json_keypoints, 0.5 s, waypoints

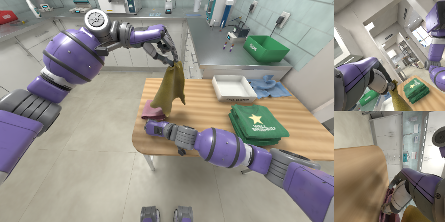R 457 63 826, 76 14 -64, -9 99 10, 32, tips 15 14 125, 16 79 126, 6 43 74, -10 40 66. L 513 -19 1127, -7 -67 -74, 7 74 -67, 0, tips 18 -41 123, 16 -57 125, 6 -45 63, -11 -43 56. Base. Head 0 52. Camera 161 0 1309, 62 0 -78, 0 -100 0
{"right": {"points": [366.1, 46.9, 902.2, 459.8, 37.6, 823.3, 454.8, 89.3, 828.6], "thumb": [15.1, 13.8, 124.6], "index": [15.6, 78.8, 125.9], "middle": [5.6, 43.1, 74.2], "ring": [-9.9, 40.2, 66.5]}, "left": {"points": [521.1, 61.4, 1216.4, 513.5, -11.3, 1120.7, 512.2, -26.0, 1134.2], "thumb": [17.5, -40.9, 123.1], "index": [16.0, -57.3, 125.1], "middle": [6.4, -45.3, 62.6], "ring": [-10.7, -42.8, 55.5]}, "base": [0.0, 0.0, 0.000], "head": [-0.002, 0.902]}

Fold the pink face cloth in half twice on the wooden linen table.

{"right": {"points": [366.1, 46.9, 902.2, 459.7, 37.7, 823.3, 454.8, 89.3, 828.6], "thumb": [15.2, 13.9, 124.6], "index": [15.6, 79.0, 125.9], "middle": [5.6, 43.2, 74.3], "ring": [-9.9, 40.4, 66.8]}, "left": {"points": [521.2, 61.6, 1216.4, 513.5, -11.3, 1120.8, 512.2, -26.0, 1134.3], "thumb": [17.3, -55.7, 117.3], "index": [18.8, -39.0, 117.6], "middle": [6.4, -44.6, 62.7], "ring": [-10.8, -42.9, 55.5]}, "base": [0.0, -0.1, 0.000]}
